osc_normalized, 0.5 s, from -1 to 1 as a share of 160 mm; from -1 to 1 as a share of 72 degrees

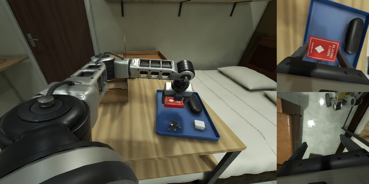R 274 -346 1063, 0 0 -100, 0 100 0, 110. L 491 366 919, 23 26 -94, 76 -65 1, 91. Base. Head 57 34. Camera 89 74 1288, 46 69 -56, 83 -55 0

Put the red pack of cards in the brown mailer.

[0.000, 0.000, 0.000, 0.000, 0.000, 0.000, -1.00, -0.223, 0.065, 0.073, -0.021, 0.014, 0.010, -0.21, 0.000, 0.000, 0.000, 0.000, 0.000]
